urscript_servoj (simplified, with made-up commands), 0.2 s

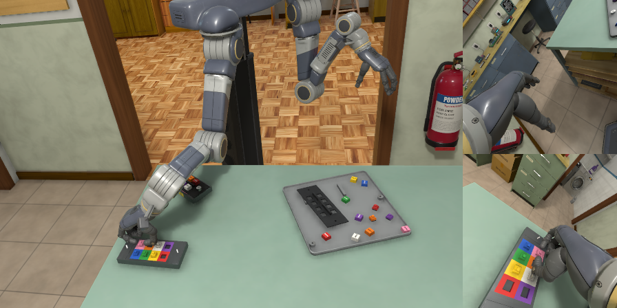R joints 69 40 -8 64 -33 -99 79, 186 -702 17, -1 0 -100, -86 -51 1, 10, tips 18 29 107, 18 65 108, 6 43 70, -10 41 62, -22 40 56. L joints -23 12 26 138 -3 -111 -6, 371 200 138, 0 0 -100, -100 0 0, 96, tips 15 12 123, 21 -106 124, 4 -106 125, -13 -107 122, -28 -104 102. Torso joints 558. Base. Camera 940 -1014 775, -62 56 -55, 72 68 -12
right: servoj([1.2086, 0.6977, -0.1312, 1.1127, -0.5729, -1.7272, 1.3871])
right: rq_move(229)
right: set_thumb([0.018, 0.029, 0.107])
right: set_index([0.018, 0.065, 0.108])
right: set_middle([0.006, 0.043, 0.070])
right: set_ring([-0.010, 0.041, 0.062])
right: set_little([-0.022, 0.040, 0.056])
left: servoj([-0.4013, 0.2034, 0.4584, 2.4044, -0.0469, -1.9412, -0.1107])
left: rq_move(0)
left: set_thumb([0.015, 0.012, 0.123])
left: set_index([0.021, -0.106, 0.124])
left: set_middle([0.004, -0.106, 0.125])
left: set_ring([-0.013, -0.107, 0.122])
left: set_little([-0.028, -0.104, 0.102])
set_torso([0.558])
set_base([0.000, 0.000, 0.0000])

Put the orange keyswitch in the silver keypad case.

right: servoj([1.2076, 0.7009, -0.1495, 1.1657, -0.5655, -1.7688, 1.3503])
right: rq_move(228)
right: set_index([0.018, 0.065, 0.107])
right: set_middle([0.006, 0.043, 0.071])
right: set_ring([-0.010, 0.041, 0.063])
left: servoj([-0.4008, 0.2019, 0.4592, 2.4041, -0.0454, -1.9397, -0.1108])
set_base([0.000, 0.000, -0.0001])
